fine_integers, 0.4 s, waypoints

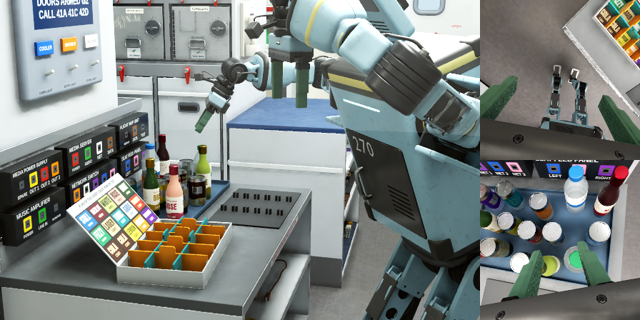R 367 -628 223, 52 -14 -84, -25 -97 0, 46. L 400 163 435, 0 0 -100, 0 -100 0, 110. Base. Camera 916 1370 639, -31 -92 -25, -95 32 0
36720,-62820,22339,29250,-3800,8567,4647,40043,16273,43523,31387,41,51,11000,0,0,0

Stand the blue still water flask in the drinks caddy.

49451,-71382,20566,29212,-3761,8666,4647,40057,16317,43504,31386,42,49,11000,-6,-1,1
